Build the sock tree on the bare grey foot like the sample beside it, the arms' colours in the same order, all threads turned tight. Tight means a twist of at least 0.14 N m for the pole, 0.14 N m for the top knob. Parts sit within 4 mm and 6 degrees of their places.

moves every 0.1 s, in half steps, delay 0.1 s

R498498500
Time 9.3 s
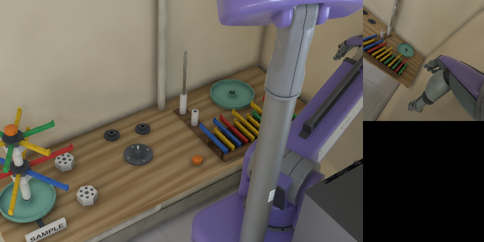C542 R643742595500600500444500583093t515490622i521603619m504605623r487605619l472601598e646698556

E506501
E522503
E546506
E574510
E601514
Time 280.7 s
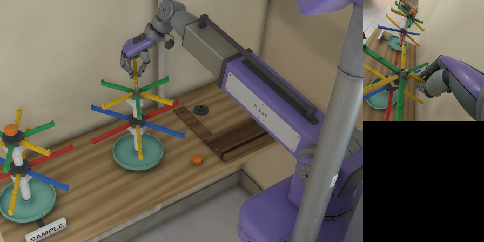C542 R474746582500600500401500487006t515537622i524559622m506558623r492528565l483531557e517698570

R506506501501494507500
R500508500
R498510499
R500510500
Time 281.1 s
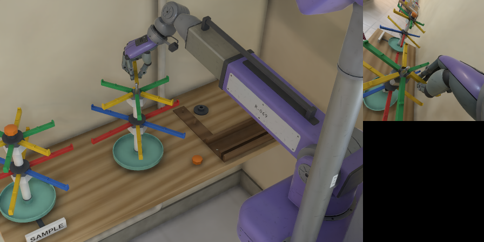C542 R474747583496600501401496484006t515537622i524559622m506558623r492528565l483531557e519701571

hold
hold
hold
R503504499504500502500
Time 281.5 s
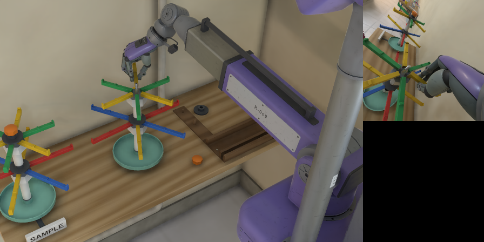C542 R474749583496600501401496484006t515537622i524559622m506558623r492528565l483531557e519702571

R503512497505500502500
R503516497
R503514499502500501500
hold
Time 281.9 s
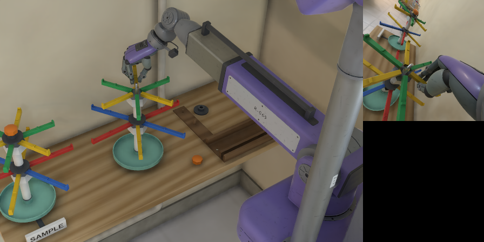C542 R474751583495600504401495484006t515537622i524559622m506558623r492528565l483531557e519704569

hold
R503498499
hold
Rt502517493i498492498m499491496
Rt500506498i499497499m500497498r500500499
R503498499498500499500t500499500i500501500m500501500r500500499l500500499
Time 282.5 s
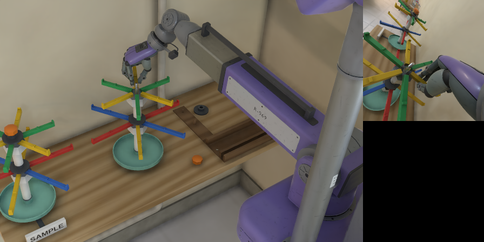C542 R474752583495600504401495484007t515537622i524559622m506558623r492528565l483531557e519705569

Rr499500500l500500499
Ri500501500m500501500r499500500l500500501
Rt500500499i500501500m500501500r500500501l500500501
Rt500497500i500503501m500503500r501500500
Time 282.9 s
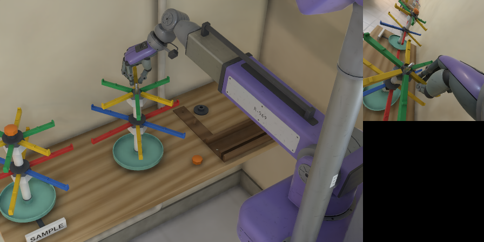C542 R474752583495600503401496484010t515535622i524561622m507560623r491528565l483531556e519705570

R503494499502500501500t500493500i500507501m500506500r500500503l500500502
R504486502t500491500i500508501m500508500r500501506l500500508
R516472509t500492500i500507500m500507500l500500506
R532466521500502500500i500504500r500500505l500501509
